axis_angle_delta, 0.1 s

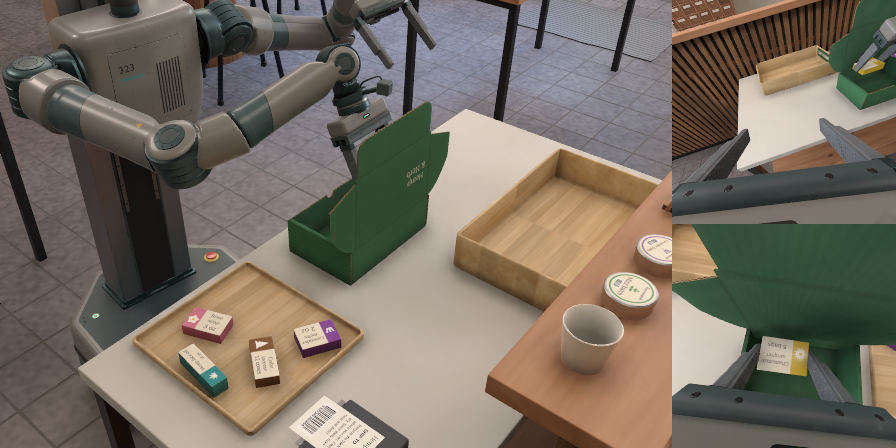R 696 178 117, 46 6 -88, 13 -99 0, 83. L 422 531 208, 82 0 -57, -5 -100 -7, 128. Base. Camera 1516 -673 927, -60 53 -61, 66 75 -1

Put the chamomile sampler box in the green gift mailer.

right position: 0.1 0.1 -0.5; gripper: 7.7
left position: 0.0 0.0 0.0; rotation: 0.23 -0.97 -0.04 0.1
base: 0.0 0.0 0.0
